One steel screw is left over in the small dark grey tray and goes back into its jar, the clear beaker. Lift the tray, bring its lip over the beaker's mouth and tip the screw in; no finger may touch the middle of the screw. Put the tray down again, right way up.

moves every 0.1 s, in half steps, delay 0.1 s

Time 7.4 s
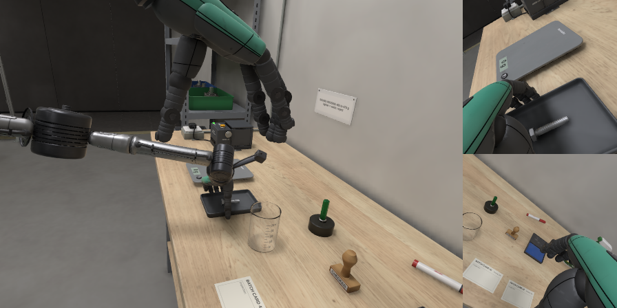C521 R498519321501600500595499532096t515488623i521606624m504606625r487607622l472604602e472504234 L501605423518598513533506406096t498521616i521399623m503399623r486398621l471394601e418543378

hold
hold
L499484499
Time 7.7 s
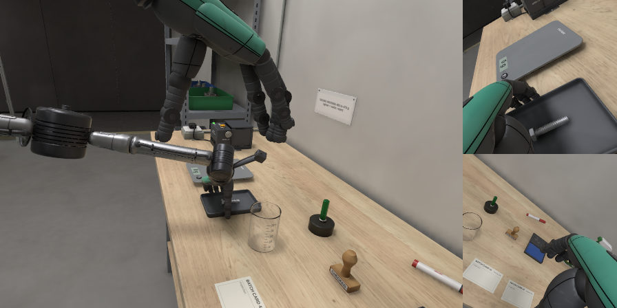C521 R498519321501600500595499532096t515488623i521606624m504606625r487607622l472604602e472504234 L501605423518598513533506406096t498521617i521399623m503398623r486398621l471394601e418543378

L499460499
L502432496500506500500
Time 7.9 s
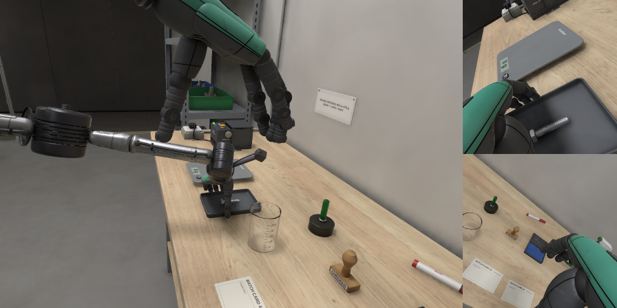C521 R498519321500600500595499532096t515488623i521606624m504606625r487607622l472604602e472504234 L501600423518598513533506406096t497514619i521404624m503403624r485402622l471394601e417542380

L499428490500514500500e475472536
L499434490501526499500t501488500
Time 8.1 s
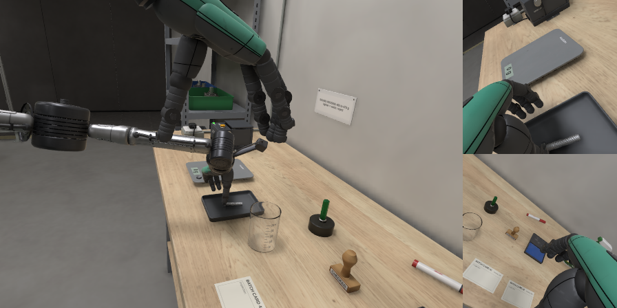C521 R498519321500600500595499532096t515488623i521606624m504606625r487607622l472604602e472504234 L501595422518598512530506405049t499479625i522414625m503415623r485416622l471394601e416541382

L498452491500534500500
L499474496500526500500t500498500
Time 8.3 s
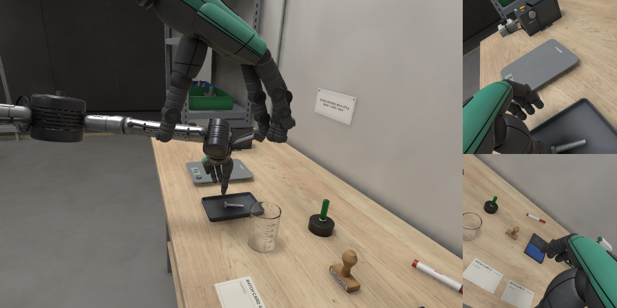C521 R498519321500600500595499532096t515488623i521606624m504606625r487607622l472604602e472504234 L501589421519598510520506402043t499473625i522415625m503416623r485417622l471394601e413538386

hold
hold
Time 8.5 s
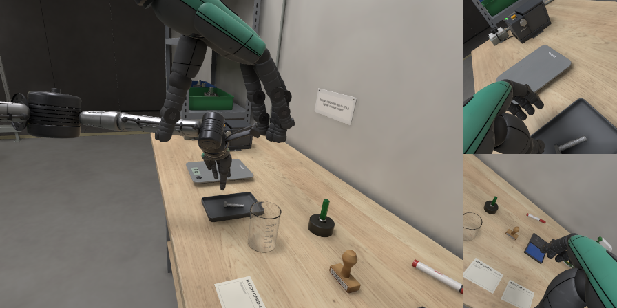C521 R498519321501600500595499532096t515488623i521606624m504606625r487607622l472604602e472504234 L501587421520598509512506401041t499472625i522415625m503416623r485417622l471394601e409537389

Lt507502500i500507500m500506501r501508500l500507504
Lt515510500i499509500m501508502r502506499l501521507
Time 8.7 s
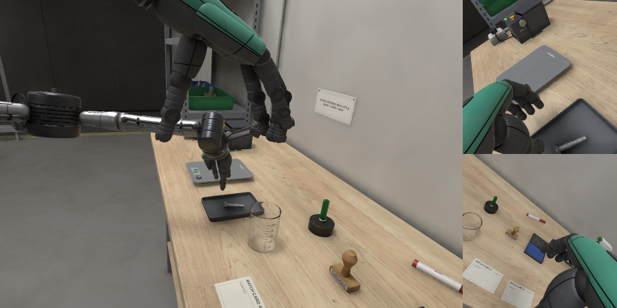C521 R498519321500600500595499532096t515488623i521606624m504606625r487607622l472604602e472504234 L501587421520598509512506401040t500472625i522417625m503417623r485418622l471395602e409537389

Lt514513500i499502501m501502502r502500499l502518507
Lt509517499i500493500m501493501r501490499l502509504
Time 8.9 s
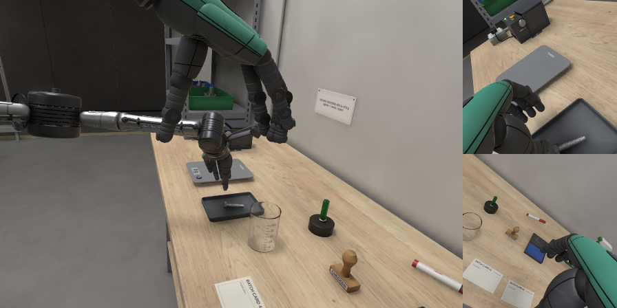C521 R498519321501600500595499532096t515488623i521606624m504606625r487607622l472604602e472504234 L501587421520598509512506401042t512479625i521422625m504422625r487422622l472411608e409537389

Lt503519499i500486500m500486500r501487500l501497500
Lt501519500i500487500m500485501r500486500l501493498
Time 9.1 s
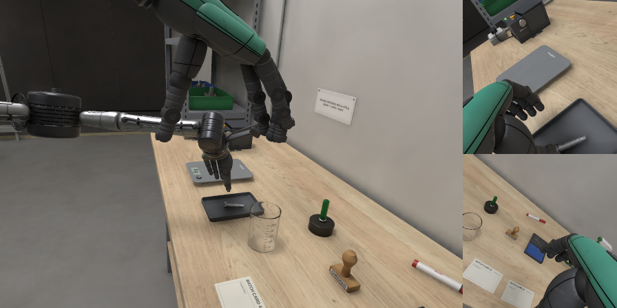C521 R498519321501600500595499532096t515488623i521606624m504606625r487607622l472604602e472504234 L501587421520598509512506401055t514487625i521417625m504417625r487416621l472411609e409537389

Lt501517500i500484500m500483500r500486500l500491496
Lt501515499i500487499m500483499r500484499l499484492
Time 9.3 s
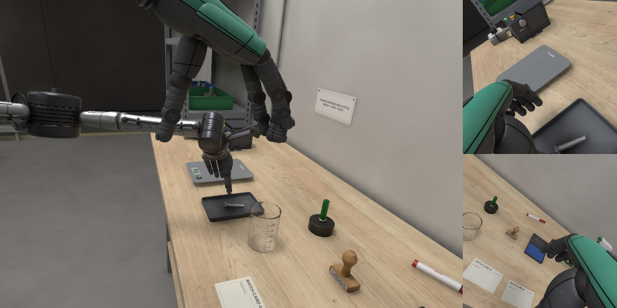C521 R498519321501600500595499532096t515488623i521606624m504606625r487607622l472604602e472504234 L501587421520598509512506401083t515502625i521405626m504404626r487405622l473406607e409537389

Lt500518494i500481494m500483496r500486497l499482490
Lt500517492i500484492m500485493r500484494l499481487
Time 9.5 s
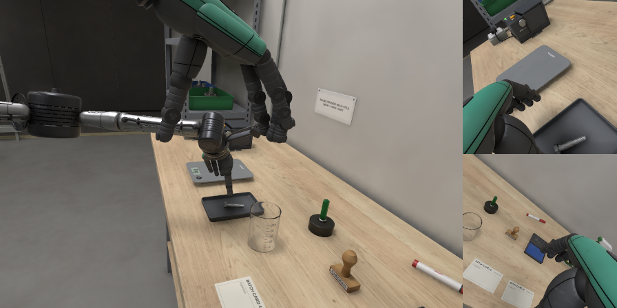C521 R498519321501600500595499532096t515488623i521606624m504606625r487607622l472604602e472504234 L501587421520598509512506401096t515509624i521398625m504396625r487397621l473399604e409537389

Lt500518490i500478487m500483489r500479488l498483486
Lt499518487i500483488m500485488r500479486l497485485
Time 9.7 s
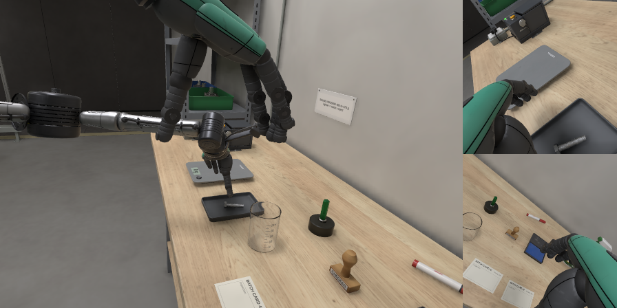C521 R498519321501600500595499532096t515488623i521606624m504606625r487607622l472604602e472504234 L501587421520598509512506401096t515520619i521386619m504386621r487388617l472388597e409537389

Lt500514489i500491492m500490492r500485489
Li500494494m500492494
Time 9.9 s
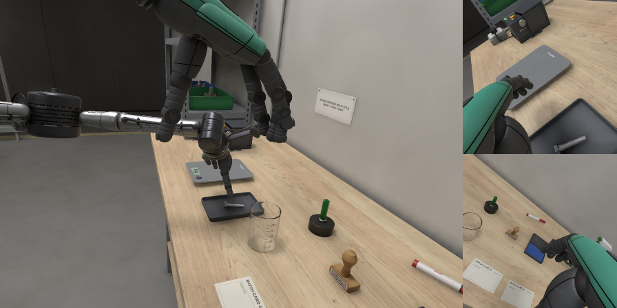C521 R498519321501600500595499532096t515488623i521606624m504606625r487607622l472604602e472504234 L501587421520598509512506401096t515532611i521374611m504376613r487373608l470380589e409537389

hold
Lt500500499i500499500m500499500r500501501l500499499
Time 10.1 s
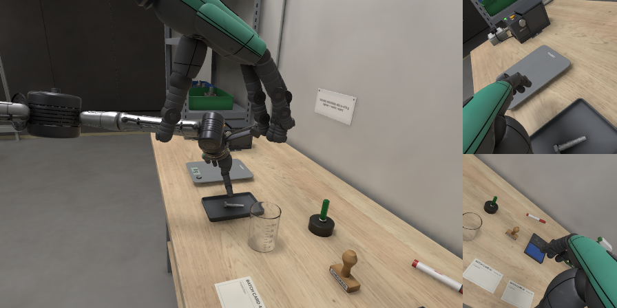C521 R498519321501600500595499532096t515488623i521606624m504606625r487607622l472604602e472504234 L501587421520598509512506401096t515536607i521372608m504372610r487370605l470378587e409537389

L500514494501492501500t500494505i500505504m500505504r500505505l502505505
L505538488500480503500t500490508
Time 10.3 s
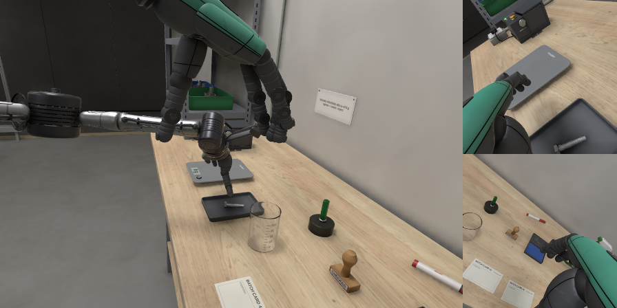C521 R498519321501600500595499532096t515488623i521606624m504606625r487607622l472604602e472504234 L501587421520598509513506401096t515536606i521371608m504371610r487370605l470378587e409537389

L508556482498472504500i500506504m500505504r500506505
L508560485498470504500t500498502i500504504m500504504r500506504
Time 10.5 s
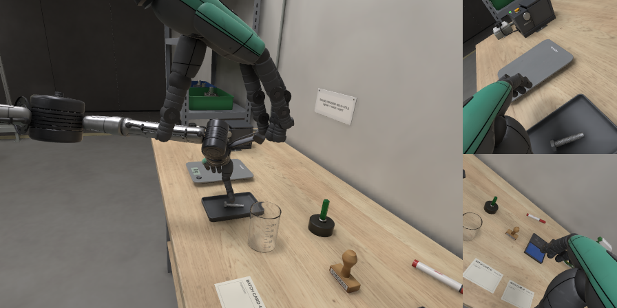C521 R498519321501600500595499532096t515488623i521606624m504606625r487607622l472604602e472504234 L502593419517598510524506403096t515528613i521376612m504376613r487375610l472383592e415540384

L503556489500478503500t500501500i500504503m500504503
L500548494t500501500i500503503
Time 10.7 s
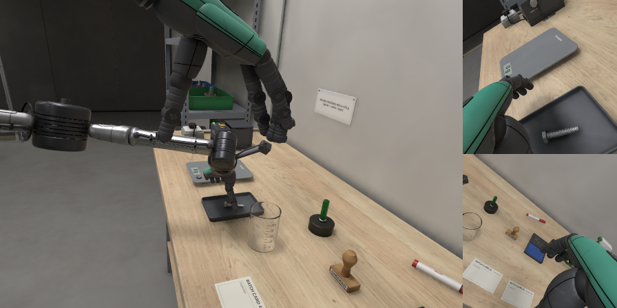C521 R499519321500600500595499532096t515488623i521606624m504606625r487607622l472604602e472504234 L503600418515598511532506405096t515528613i521378614m504378616r487378612l472383592e419542378

L499538499t500498501i500502501
L499528501t500499501i500502502m500501501
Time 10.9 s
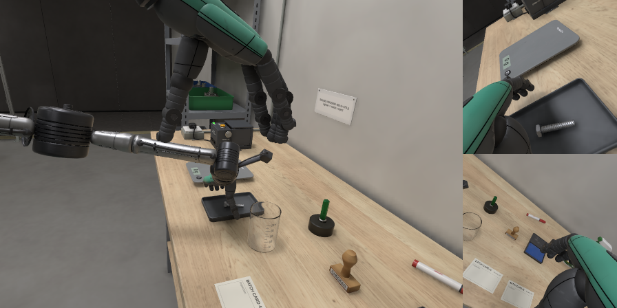C521 R498519321501600500595499532096t515488623i521606624m504606625r487607622l472604602e472504234 L503604417515598512533506406096t515528614i521380615m504380616r487379612l472383592e420543376

L500518500t500492504i500506503m500503502
Lt500499500i500499500m501500500
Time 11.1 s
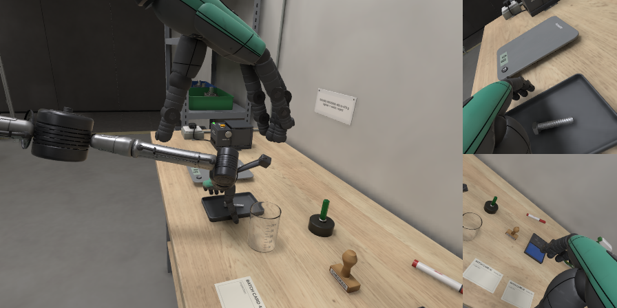C521 R498519321501600500595499532096t515488623i521606624m504606625r487607622l472604602e472504234 L502606418515598512533506406096t515527615i521381616m504380617r487379613l472383592e420544376

Li500498499m500499500
Lm500498499
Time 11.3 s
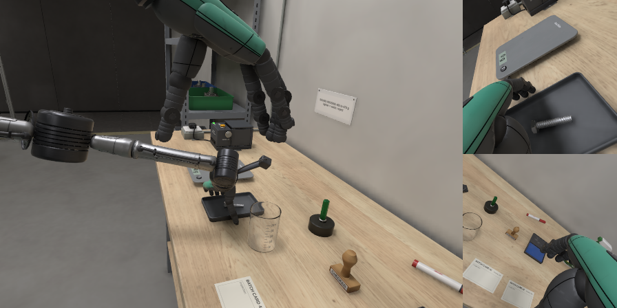C521 R498519321501600500595499532096t515488623i521606624m504606625r487607622l472604602e472504234 L503606417515598512533506406096t515525615i521381616m504380617r487379613l472383592e420544375

Lt498502499i500501500m500501501r500502502l498500501
Lt484503498i501508505m500513506r500512507l498506506
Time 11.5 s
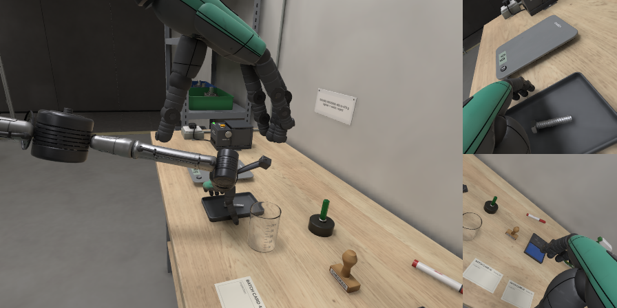C521 R498519321501600500595499532096t515488623i521606624m504606625r487607622l472604602e472504234 L503606417515598512533506406096t515526615i521381616m504380617r487379613l471383592e420544375

Li501519507m500517505r499519506
Lt484498499i501519506m500517504r499519506l501508507
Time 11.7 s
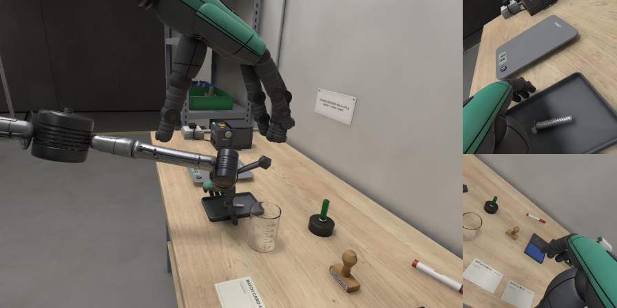C521 R498519321501600500595499532096t515488623i521606624m504606625r487607622l472604602e472504234 L503606418515598512533506406096t508528614i521385619m504385620r487386617l470386595e420544375

Lt492489504i500519505m499519502r500519504l502507505
Lt498480509i499519503m499519501r499519502
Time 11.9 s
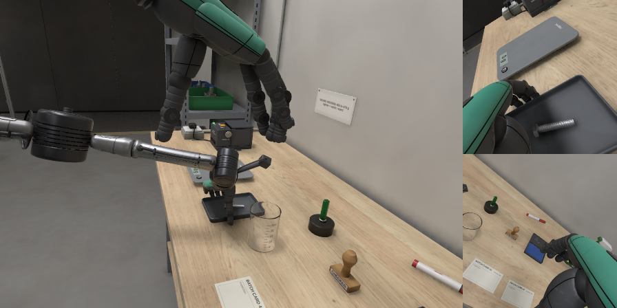C521 R498519321501600500595499532096t515488623i521606624m504606625r487607622l472604602e472504234 L502605418515598513533507406096t499527613i522399623m504395622r487396619l470390599e420544375

L500506497t502478508i499519501m499519500r499519502
Lt504469510i499519501m499518500r499519501
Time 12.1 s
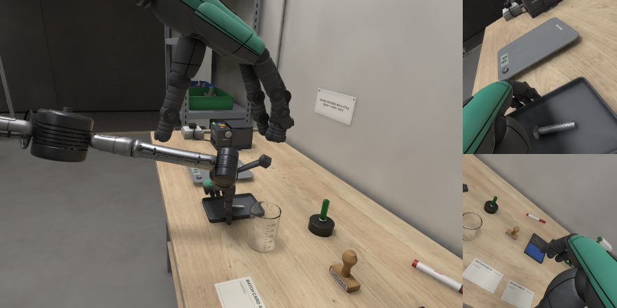C521 R498519321501600500595499532096t515488623i521606624m504606625r487607622l472604602e472504234 L502605418515598513533507406096t497525615i522401624m503401622r487401620l471394601e421544375

Lt507451510r499519501
Lt508451509
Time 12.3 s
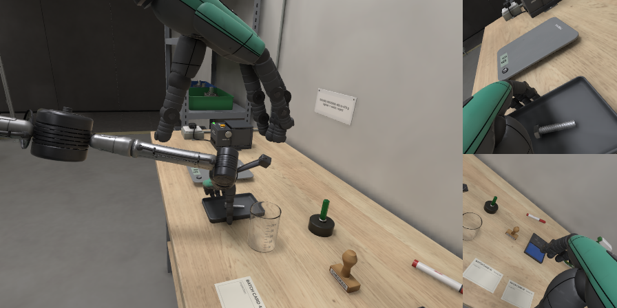C521 R498519321501600500595499532096t515488623i521606624m504606625r487607622l472604602e472504234 L502605418515598512532507406096t499523616i522401624m503401623r486401620l472394601e420544376

Lt508452509
Lt505454508i499522502
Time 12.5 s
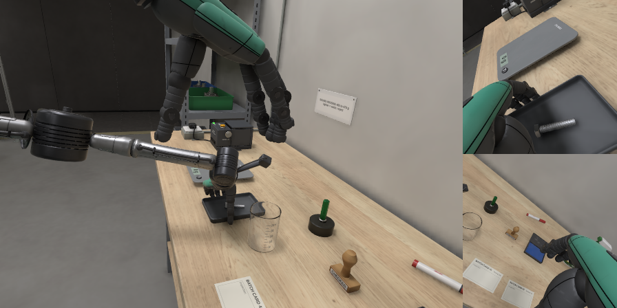C521 R498519321501600500595499532096t515488623i521606624m504606625r487607622l472604602e472504234 L503605417515598512532507405096t503521618i522399623m503400623r486401620l472394601e420544376

Lt500455507r500520500
Lt497456506i500524502m501520499
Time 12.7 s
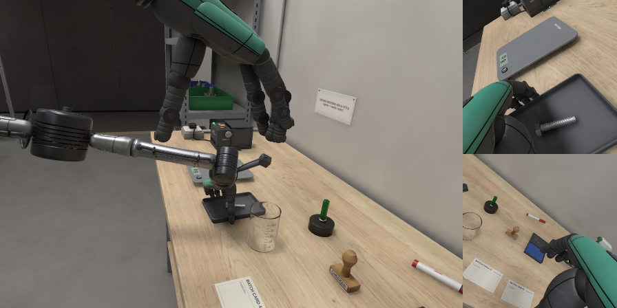C521 R498519321501600500595499532096t515488623i521606624m504606625r487607622l472604602e472504234 L503605417515598511532506405096t505521618i521398623m502399623r485400620l471394601e420544376

L499500501
L499484501
L500470500501500501500
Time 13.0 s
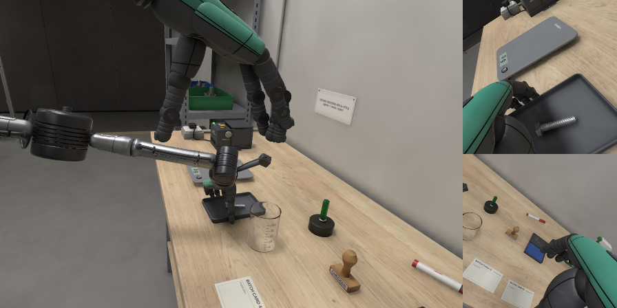C521 R498519321501600500595499532096t515488623i521606624m504606625r487607622l472604602e472504234 L502605417515598511532506405096t505521618i521398623m502399623r485400620l471394601e420544376

L499466499
L496480496t500463503
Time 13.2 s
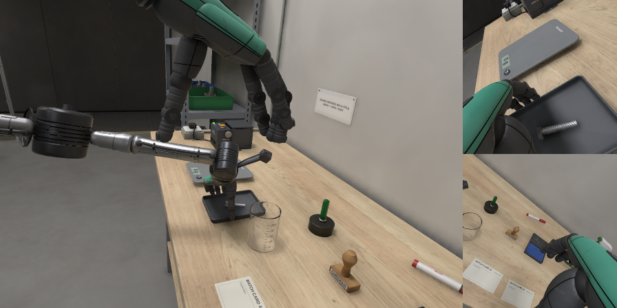C521 R498519321501600500595499532096t515488623i521606624m504606625r487607622l472604602e472504234 L503601418515598511532506406092t503513621i521406624m503406623r485407621l471394601e419542378

L500486500
L500496500501500499500
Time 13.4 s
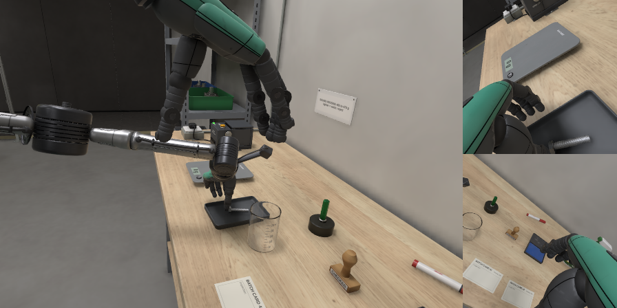C521 R498519321501600500595499532096t515488623i521606624m504606625r487607622l472604602e472504234 L502599417514598511532506405044t502479624i521421625m503419622r486420620l471394601e419542378

hold
hold
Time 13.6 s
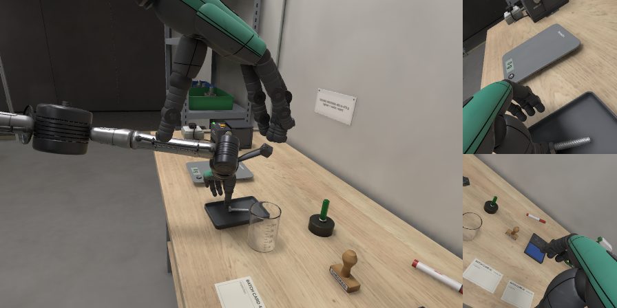C521 R498519321501600500595499532096t515488623i521606624m504606625r487607622l472604602e472504234 L502598417515598511532506405041t503476624i521422625m503419622r486420620l471394601e419542379

L505486490497496497500t509505500i500502500m501505503r502503501l500510505
L511474482495490494500t511512500i500496500m501499503r501498501l502520507
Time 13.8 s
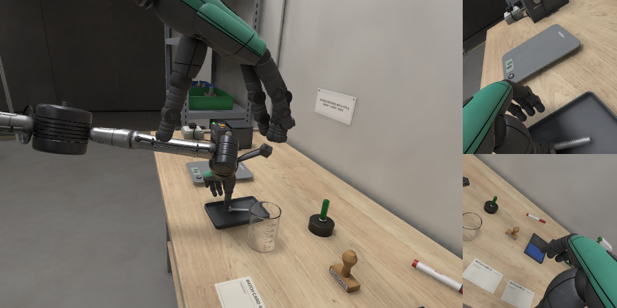C521 R498519321501600500595499532096t515488623i521606624m504606625r487607622l472604602e472504234 L502598417515598512532506405041t504476624i521422625m503419622r486420620l471394601e419542379

L517472474495490494500t510517500i500491500m500493502r501492501l501514506
L516480472496492496500t504519500i500485500m500486501r500485500l501503502
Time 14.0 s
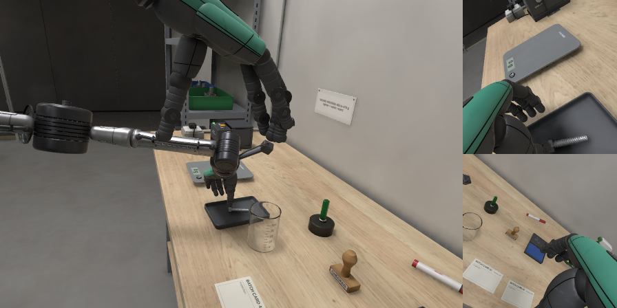C521 R498519321501600500595499532096t515488623i521606624m504606625r487607622l472604602e472504234 L503596415517598510535504406044t511481624i521422625m504421624r487421621l472404606e419541378

L511488479497494497500t501519500i500483500m500483500r501483500l500493498
Lt500518499i500483499m500483500r501486500l500490496
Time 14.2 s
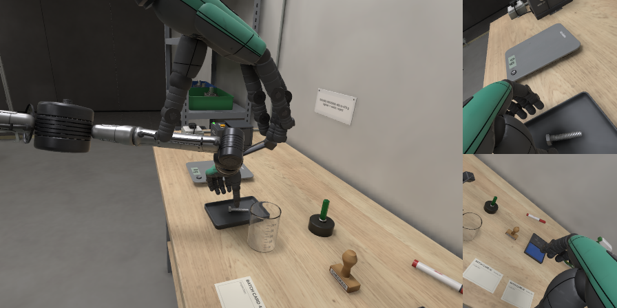C521 R498519321501600500595499532096t515488623i521606624m504606625r487607622l472604602e472504234 L505594412518598509538502407064t515492624i521414625m504413625r487413622l472409608e421540376

L500498500500500500500t501517497i500483497m500482498r500483498l500486492
Lt501517494i500483494m500482495r500482495l499482489
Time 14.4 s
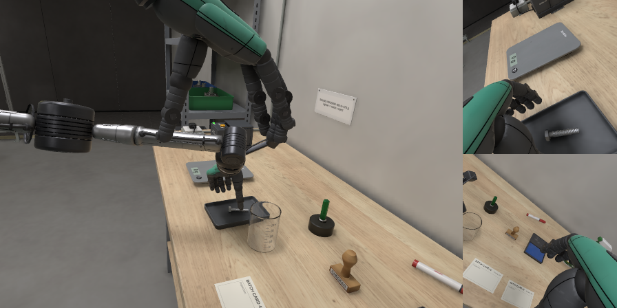C521 R498519321501600500595499532096t515488623i521606624m504606625r487607622l472604602e472504234 L506593411519598509539501408087t514504624i521402625m504402625r488402622l473405607e422540376

Lt500516492i500483491m500484492r500482492l499482487
Lt500516491i500486490m500486491
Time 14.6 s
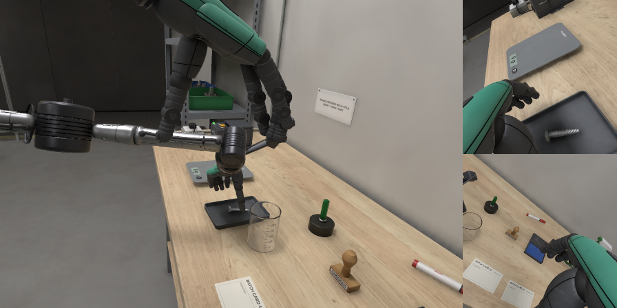C521 R498519321501600500595499532096t515488623i521606624m504606625r487607622l472604602e472504234 L506593411519598509539501408096t515514622i521392622m504391623r487391620l473395602e422540376

Lt497510494r500491494
Lt500505496r500494496l499496496
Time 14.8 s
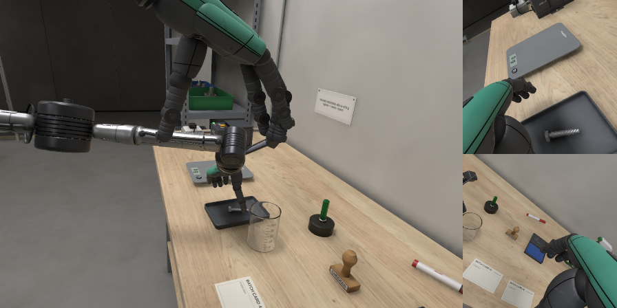C521 R498519321501600500595499532096t515488623i521606624m504606625r487607622l472604602e472504234 L506593411518598509539501408096t515525616i521382616m504382618r488382615l472386595e422540376

Li500498499l499496496
Lt486496501
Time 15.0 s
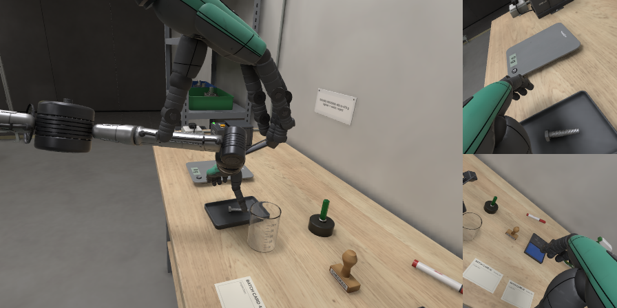C521 R498519321501600500595499532096t515488623i521606624m504606625r487607622l472604602e472504234 L506593411518598509539501408096t514530613i521378613m504377615r488377611l472384593e422540376

Lt489486508
Lt490483508
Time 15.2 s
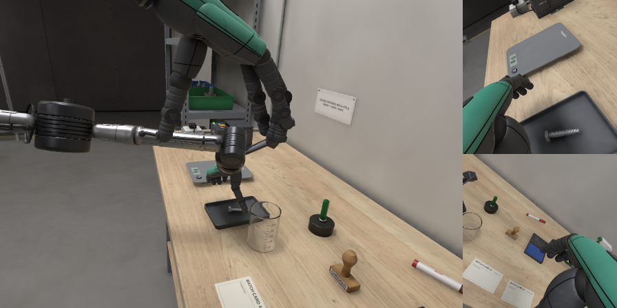C521 R498519321501600500595499532096t515488623i521606624m504606625r487607622l472604602e472504234 L506593411518598509539501408096t512529613i521377613m504377614r488376611l472383592e422540376

Lt492486505
hold
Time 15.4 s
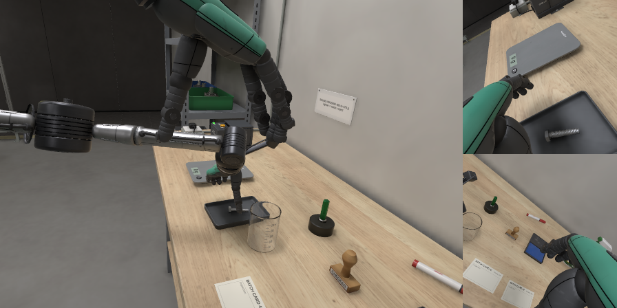C521 R498519321501600500595499532096t515488623i521606624m504606625r487607622l472604602e472504234 L506593411518598509539501408096t503518619i521377613m504377614r488376611l471382591e422540376

hold
Lt498499500
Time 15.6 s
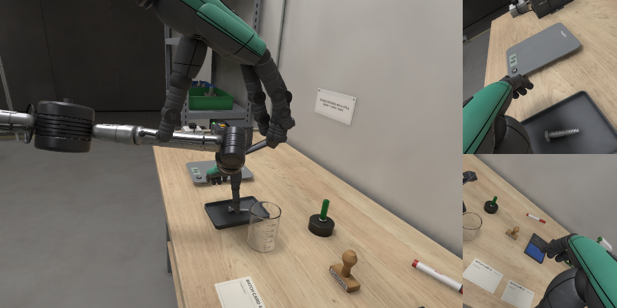C521 R498519321501600500595499532096t515488623i521606624m504606625r487607622l472604602e472504234 L506593411518598509539501408096t498512620i521377613m504377614r488376611l471382591e422540376

hold
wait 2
L503522489499500499500
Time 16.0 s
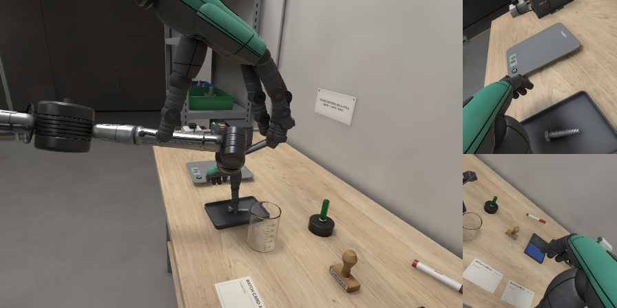C521 R498519321501600500595499532096t515488623i521606624m504606625r487607622l472604602e472504234 L506593411518598509539501408096t496511620i521377613m504377614r488376611l471382591e422540376

L507544481496500498500
L505552482
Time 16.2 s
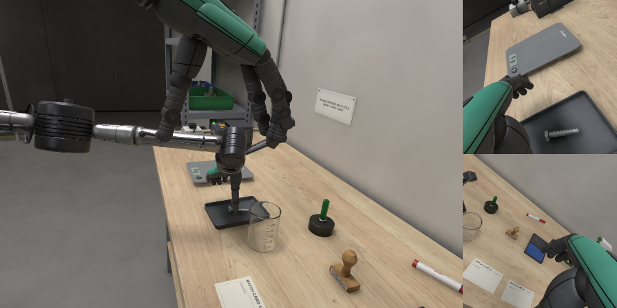C521 R498519321501600500595499532096t515488623i521606624m504606625r487607622l472604602e472504234 L506594411519598509539501408096t496511620i521377613m504377614r488376611l471382591e422540375

L503544489
L502534496
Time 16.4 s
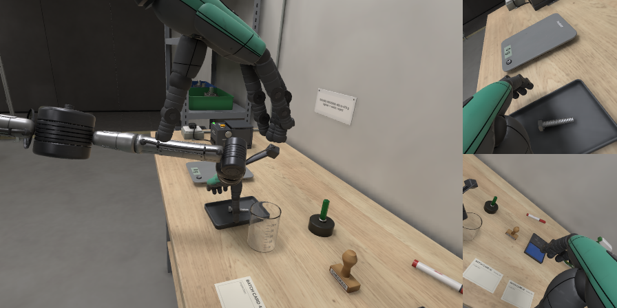C521 R498519321501600500595499532096t515488623i521606624m504606625r487607622l472604602e472504234 L507601408519598507539499408096t496511620i521377613m504377614r488376611l471382591e423543372

L500526497
hold
